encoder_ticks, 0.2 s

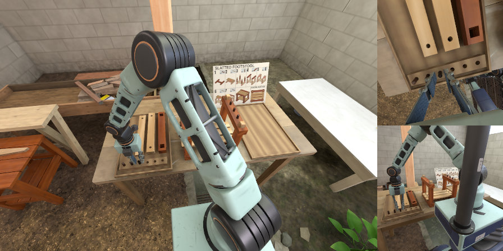R joints -26 44 23 106 -28 35 66, 379 330 789, 0 0 -100, -1 -100 0, 26. Torso joints 324. Base. Camera -3 124 1458, 65 -10 -75, -15 -99 0
1757,2548,2308,3256,1733,2452,2802,26,324,0,0,2048

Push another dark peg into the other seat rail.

1757,2548,2308,3256,1733,2452,2802,0,324,0,0,2048
